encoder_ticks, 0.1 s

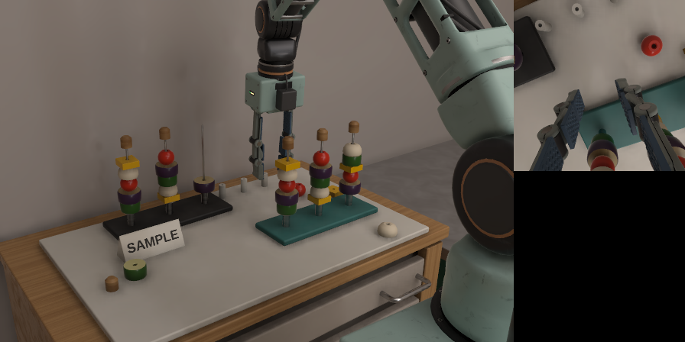R joints 6 42 -6 81 5 53 -11, 618 -106 111, 7 -1 -100, -5 -100 0, 43. Torso joints 435. Base. Camera -242 476 517, 78 -50 -37, -54 -84 0
2122,2524,1982,2970,2107,2655,1927,43,435,0,0,2048

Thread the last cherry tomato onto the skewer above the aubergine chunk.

2136,2535,1956,2961,2126,2644,1987,43,435,0,0,2048
